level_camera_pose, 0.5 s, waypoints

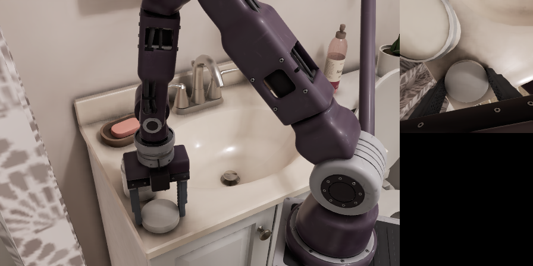R -76 599 547, 0 100 0, 97 0 24, 74. Camera 620, 0 60 80, 100 0 0
R481650387500600500597500524074

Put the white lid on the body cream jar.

R480628388500600500597500524064
